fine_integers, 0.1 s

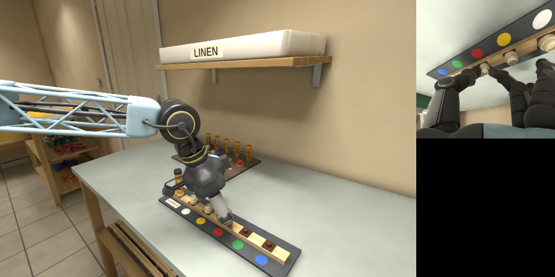R 613 -107 50, 35 -7 -94, 31 95 4, 13, tips 0 -21 175, 30 110 168, 0 16 178, -30 110 168. Camera 357 -481 416, 48 81 -33, 85 -52 -5
61257,-10697,5047,4427,27458,-240,1349,0,-2127,17546,3034,10967,16842,0,1551,17831,-3034,10982,16802

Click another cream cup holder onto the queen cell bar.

61257,-10693,5192,4430,27484,-236,0,0,-1671,17437,3034,10695,16964,0,902,17632,-3034,10551,17044
